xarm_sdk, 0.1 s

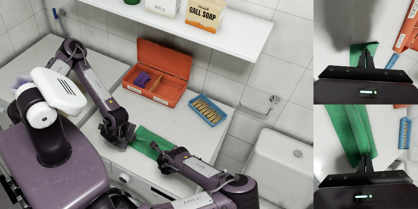R 495 -16 43, 54 29 -79, 82 3 58, 2. L 432 180 43, 60 12 -79, 74 28 61, 3. Base. Camera -32 -420 1118, 47 47 -75, 75 -66 5
right.set_servo_cartesian([495.3, -16.4, 43.5, 143.7, -12.9, 101.3])
right.set_gripper_position(19)
left.set_servo_cartesian([432.0, 180.5, 43.3, 142.4, 4.4, 107.2])
left.set_gripper_position(25)
base.move(0.0, 0.0, 0.0)

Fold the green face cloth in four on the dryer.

right.set_servo_cartesian([480.3, -25.5, 35.5, 141.7, -13.1, 100.8])
right.set_gripper_position(251)
left.set_servo_cartesian([416.2, 176.3, 34.0, 140.1, 3.5, 107.5])
left.set_gripper_position(249)
base.move(0.1, 0.0, 0.0)
